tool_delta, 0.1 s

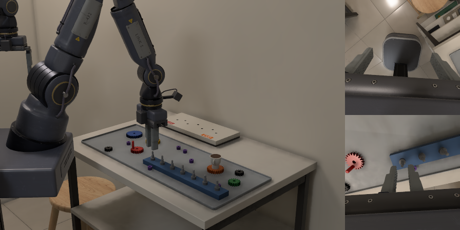R -67 543 1315, -1 100 0, 52 0 -85, 20. L -572 373 1602, 0 100 0, 100 0 3, 110. Base. Camera 615, 0 32 95, 100 1 0

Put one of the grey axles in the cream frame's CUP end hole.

R501500520500501501500 L500500500500500500500 B500500500
